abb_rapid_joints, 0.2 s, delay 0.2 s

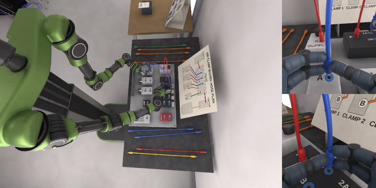R joints -30 25 48 83 -55 -8, 622 230 912, 68 69 -24, 73 -67 13, 4, tips 0 -9 128, 12 12 131, -12 12 132. L joints 52 -14 95 73 -91 -7, 464 371 911, 97 1 -26, -3 -99 -15, 4, tips 0 9 128, 12 -12 131, -12 -12 132. Torso joints 700. Base. Camera 532 -246 2014, -12 33 -94, 99 5 -11
T_ROB_R: MoveAbsJ [-29.5,24.5,47.6,83.2,-54.6,-8.0], vmax, fine, tool0;
T_ROB_R: g_MoveTo 4.2;
T_ROB_R: Set_thumb [0.0,-9.0,127.9];
T_ROB_R: Set_index [11.5,12.4,131.2];
T_ROB_R: Set_middle [-11.5,12.1,132.3];
T_ROB_L: MoveAbsJ [52.2,-14.3,95.4,72.8,-90.7,-6.7], vmax, fine, tool0;
T_ROB_L: g_MoveTo 4.1;
T_ROB_L: Set_thumb [0.0,9.1,127.6];
T_ROB_L: Set_index [11.5,-12.0,130.8];
T_ROB_L: Set_middle [-11.5,-12.2,132.1];
Set_torso [700.5];
Set_base [0.0,0.0,0.0];

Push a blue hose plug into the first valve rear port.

T_ROB_R: MoveAbsJ [-29.5,26.0,42.9,85.9,-54.3,-12.1], vmax, fine, tool0;
T_ROB_R: g_MoveTo 0.0;
T_ROB_R: Set_thumb [0.0,-0.9,123.6];
T_ROB_R: Set_index [11.5,4.4,127.1];
T_ROB_R: Set_middle [-11.5,2.2,126.3];
T_ROB_L: MoveAbsJ [52.2,-13.9,93.0,72.7,-90.2,-8.4], vmax, fine, tool0;
T_ROB_L: g_MoveTo 0.0;
T_ROB_L: Set_thumb [0.0,2.0,123.6];
T_ROB_L: Set_index [11.5,-5.0,126.7];
T_ROB_L: Set_middle [-11.5,-1.8,125.6];
